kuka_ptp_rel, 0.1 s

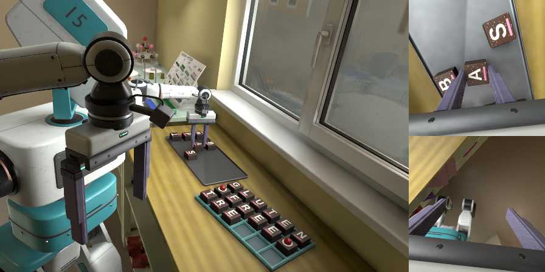R joints 155 28 -125 83 -37 102 -137, 401 -182 369, 0 0 -100, 0 -100 0, 128. L joints 89 128 -91 82 -89 88 -92, 71 727 37, 0 0 -100, -72 -70 0, 45. Torso joints 277. Base. Camera 717 -503 726, -41 81 -42, 87 49 10

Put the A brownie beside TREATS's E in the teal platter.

R: PTP_REL {A1 -0.02, A2 0.05, A3 -0.03, A4 0.19, A5 -0.03, A6 -0.15, A7 0.06}
L: PTP_REL {A1 -0.10, A2 -0.05, A3 1.97, A4 -0.02, A5 -0.20, A6 1.89, A7 0.07}
L: GRIP(44.9)
SET_torso({t1 1.0})
